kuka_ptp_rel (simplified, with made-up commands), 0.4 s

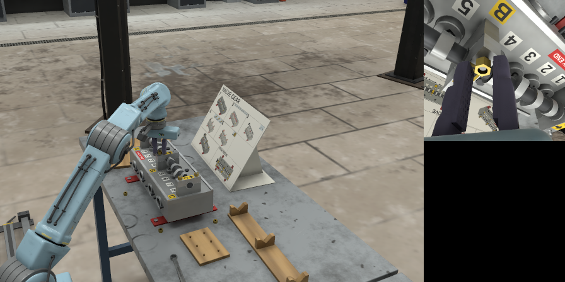R joints -24 43 33 56 -55 105 -35, 542 385 185, -1 -1 -100, -80 60 0, 20. Torso joints 438. Base. Camera 83 -1005 922, 39 81 -43, 90 -43 1

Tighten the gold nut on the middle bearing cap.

PTP_REL {A1 3.10, A2 0.03, A3 5.31, A4 2.07, A5 -3.40, A6 0.13, A7 -42.80}
